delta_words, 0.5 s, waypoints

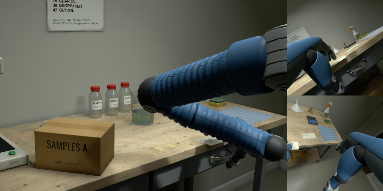R 596 248 1274, 0 100 0, 8 0 100, 154, tips 26 -17 196, 37 167 198, 7 168 200, -22 168 194. L 334 517 1338, -26 74 62, 28 68 -68, 114, tips 26 -2 199, 37 -137 200, 7 -146 200, -22 -146 193. Camera 1410, 1 23 97, 100 -3 0

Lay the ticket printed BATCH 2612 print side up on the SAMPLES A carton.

R right 0 L left 7 up 7 away 15 tipaway 10 cw 1 tipleft 4 close 39t500481500i500523500m500523500r500524500
